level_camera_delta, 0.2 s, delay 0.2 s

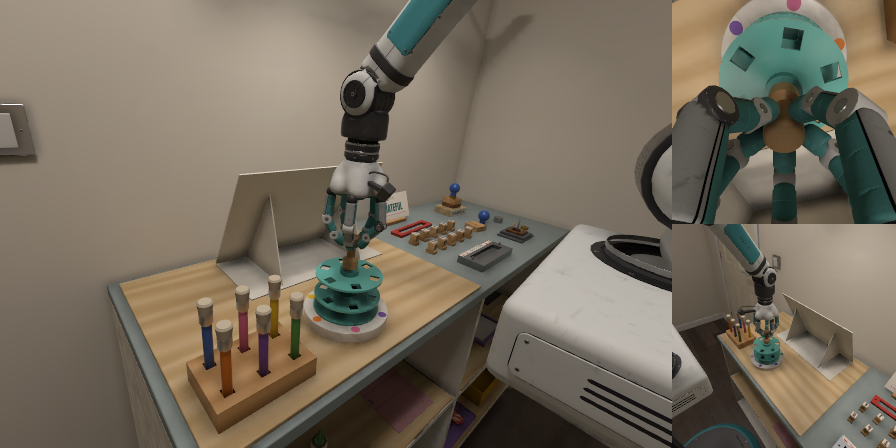R 50 239 562, 0 100 0, -84 0 55, 23, tips 0 -19 146, 18 -6 146, 12 16 146, -11 16 146, -19 -6 146. Base. Camera 420, 3 35 94, 100 -8 0

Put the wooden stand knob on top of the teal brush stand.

R500500500500595500485t501518490i478507486m485481485r514479485l521505488 B500500500
